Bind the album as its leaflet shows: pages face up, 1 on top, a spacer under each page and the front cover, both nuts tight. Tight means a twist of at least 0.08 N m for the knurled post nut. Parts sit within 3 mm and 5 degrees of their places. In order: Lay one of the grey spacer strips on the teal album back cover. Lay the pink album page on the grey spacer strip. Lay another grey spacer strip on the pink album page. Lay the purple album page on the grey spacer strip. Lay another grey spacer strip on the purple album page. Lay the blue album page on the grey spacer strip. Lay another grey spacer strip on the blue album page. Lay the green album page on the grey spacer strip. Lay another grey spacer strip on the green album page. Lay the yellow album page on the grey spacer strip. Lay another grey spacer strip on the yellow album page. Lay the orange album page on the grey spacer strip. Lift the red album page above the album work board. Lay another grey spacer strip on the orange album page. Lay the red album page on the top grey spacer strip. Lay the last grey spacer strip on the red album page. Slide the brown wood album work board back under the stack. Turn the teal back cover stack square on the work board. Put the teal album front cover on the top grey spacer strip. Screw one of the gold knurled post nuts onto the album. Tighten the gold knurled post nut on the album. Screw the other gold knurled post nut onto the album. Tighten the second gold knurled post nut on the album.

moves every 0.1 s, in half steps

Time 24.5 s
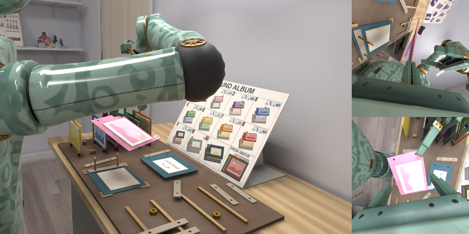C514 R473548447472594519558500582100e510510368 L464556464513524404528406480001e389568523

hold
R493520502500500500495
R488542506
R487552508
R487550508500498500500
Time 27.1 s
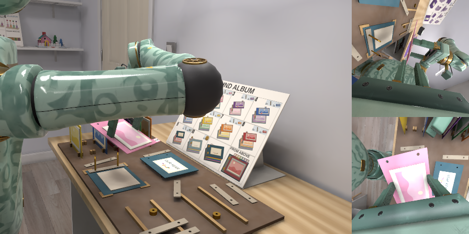C514 R469564449476596517561501579083e510517372 L460553476515524404528406480022e385565527

R492544487484526485500 L444480581500492500500e435480524
R494546485482528484500 L437482580500490500500
R494548485482528481500 L434482578500490500500
R494548485482528481500 L433482579500492500500
R492542487484526485500 L433484579500492500500
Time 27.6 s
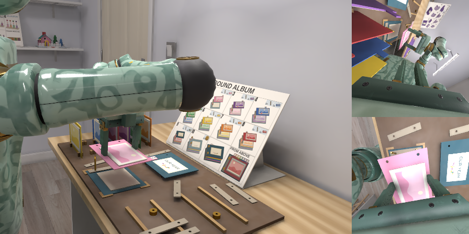C514 R468576445493600506578502562083e509517379 L445549495523524406530406483022e365557532

R492536487485522486500 L433484579500490500500
R494522491492514491500 L435484576500490500500
R498506496 L440484570500492500500
L452488554500494500500
L467492538500496500500
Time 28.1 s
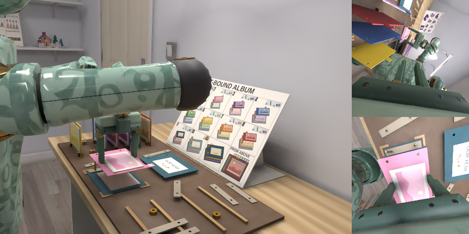C514 R467581443500600500585500553083e507518384 L429545516532524408531406486022e348546534

L483496520
L494498505
R500500500
hold
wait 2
R494500508498500499500
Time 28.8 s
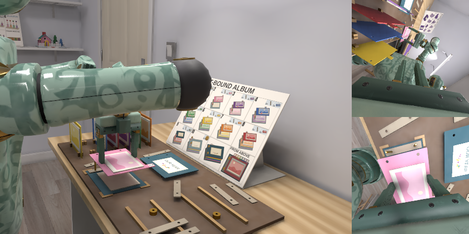C514 R467582444500600500585500553083e507518384 L427544517532524408531406486022e347544534

R487504518
R486504519498500499500
R488504516
R494506508
R498510503
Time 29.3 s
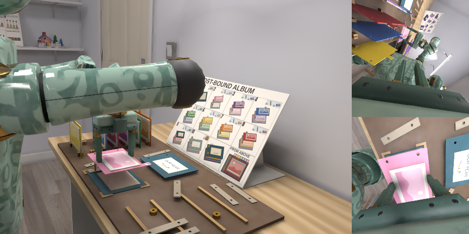C514 R464583448501600498585500553083e505518389 L427545517532524408531406486022e347544534

R500510500
R500510500
R498506499
R498502499
hold
